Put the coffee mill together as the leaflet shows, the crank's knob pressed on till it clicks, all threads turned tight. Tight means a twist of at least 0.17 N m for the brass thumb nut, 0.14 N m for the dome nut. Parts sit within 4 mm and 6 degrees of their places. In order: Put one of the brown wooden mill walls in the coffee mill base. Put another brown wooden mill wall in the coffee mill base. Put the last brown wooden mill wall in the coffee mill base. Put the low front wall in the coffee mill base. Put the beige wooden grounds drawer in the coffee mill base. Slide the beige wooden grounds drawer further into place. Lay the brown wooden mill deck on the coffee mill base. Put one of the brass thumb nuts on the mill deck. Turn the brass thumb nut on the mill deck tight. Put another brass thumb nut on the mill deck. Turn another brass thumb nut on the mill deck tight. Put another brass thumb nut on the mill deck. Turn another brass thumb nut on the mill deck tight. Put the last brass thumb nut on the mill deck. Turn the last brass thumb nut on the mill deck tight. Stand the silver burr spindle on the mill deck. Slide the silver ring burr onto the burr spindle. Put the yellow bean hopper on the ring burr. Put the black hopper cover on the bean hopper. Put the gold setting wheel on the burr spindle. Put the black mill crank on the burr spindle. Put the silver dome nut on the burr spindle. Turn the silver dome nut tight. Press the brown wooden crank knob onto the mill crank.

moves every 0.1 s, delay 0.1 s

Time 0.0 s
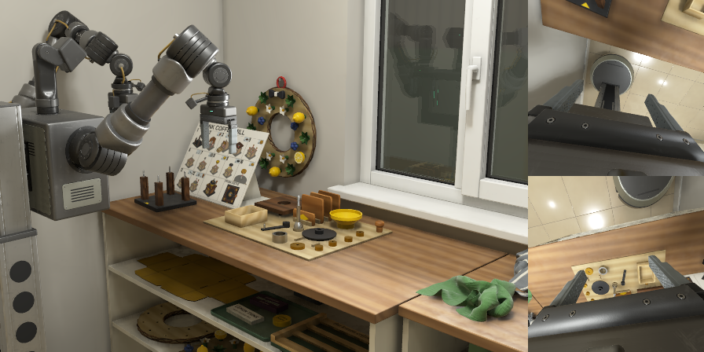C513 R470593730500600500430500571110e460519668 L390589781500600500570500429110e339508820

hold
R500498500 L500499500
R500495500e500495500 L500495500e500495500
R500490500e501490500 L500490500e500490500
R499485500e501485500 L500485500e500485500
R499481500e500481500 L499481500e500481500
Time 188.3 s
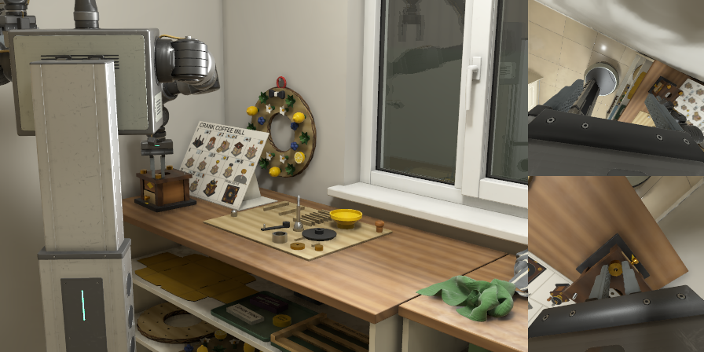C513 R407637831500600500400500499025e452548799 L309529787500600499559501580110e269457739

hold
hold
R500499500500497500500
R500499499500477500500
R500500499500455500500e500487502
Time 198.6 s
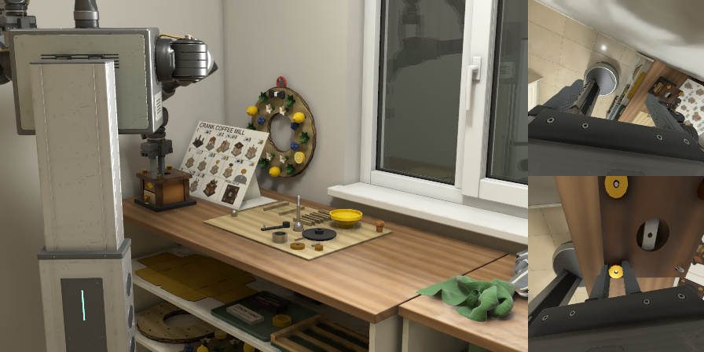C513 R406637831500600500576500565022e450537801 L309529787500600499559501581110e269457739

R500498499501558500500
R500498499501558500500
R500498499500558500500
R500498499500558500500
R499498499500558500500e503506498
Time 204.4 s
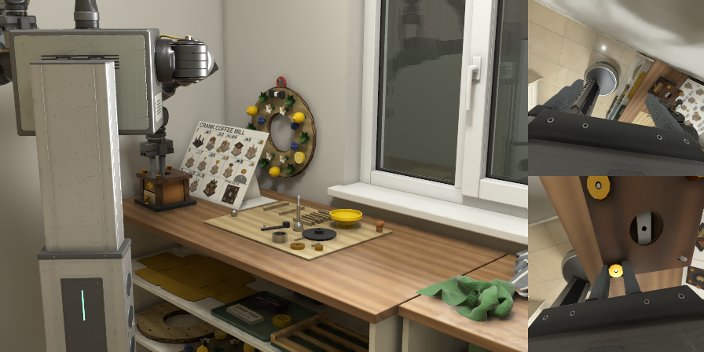C513 R407637831500600500586500550022e450537801 L309529787500600499559501581110e269458739

R500499500500556500500
R500499500500556501500
R500499500501556501500
R500499500501556500500
R499499500500555500500e501506498
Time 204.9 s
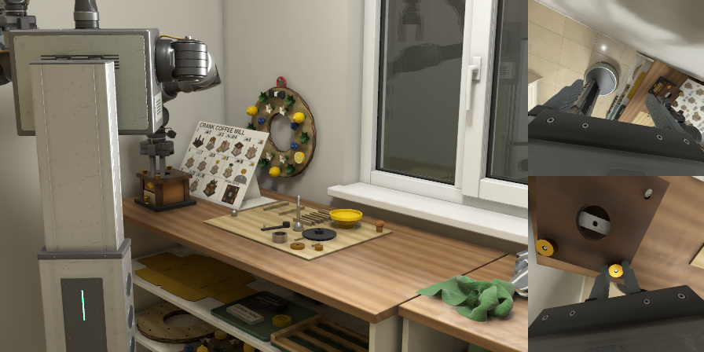C513 R407637831500600500588500452022e453545800 L309529787500600499559501581110e269458739

R499499500500556500500e499503499
R499499500500557500500e500501499
R499499500500556500500e501501499
R499499500500555500500e500498500
R499499500501556500500e501497500
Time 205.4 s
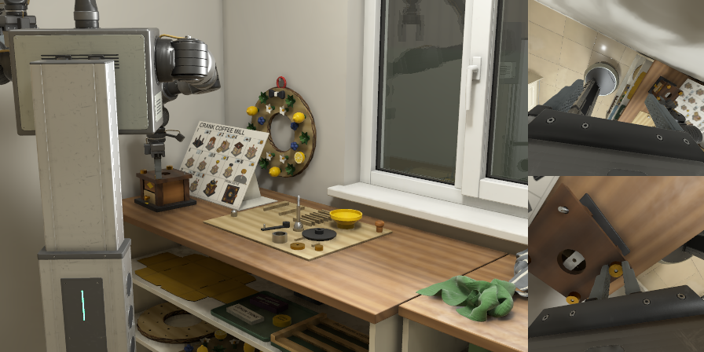C513 R407637831500600500503500400022e453546799 L309529787500600499559501580110e269457739

R499499500501556500500e501498500
R499499500500554500500e500497500
R499499500500544500500
R499499500501534500500e501500500
R500499500501530500500e502498500
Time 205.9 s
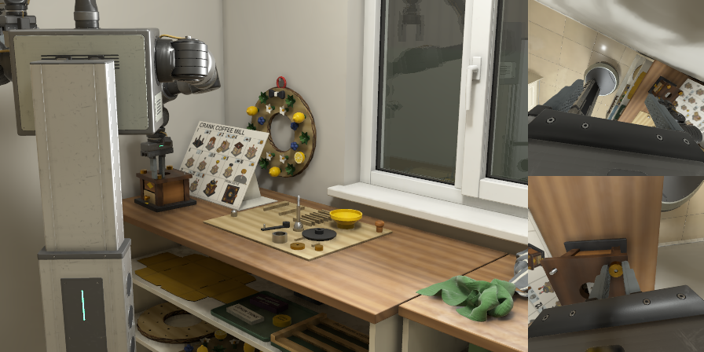C513 R407637831500600500426500433023e453545799 L309529787500600499559501580110e269457739

R500499500500527500500
R500499500500518500500
hold
hold
hold
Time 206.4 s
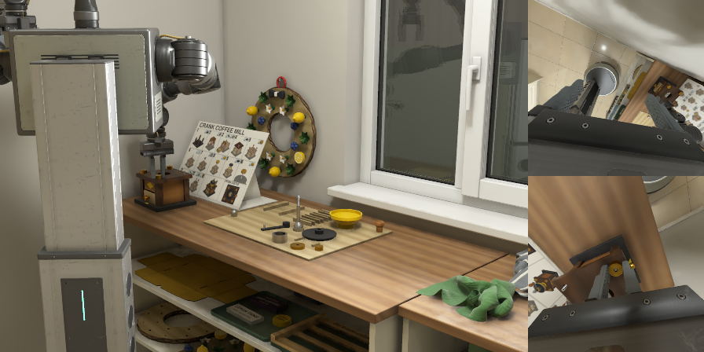C513 R406637831500600500411501454024e453546799 L309529787500600499559501581110e269457739

R500499499500501500510
hold
hold
hold
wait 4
R500501500
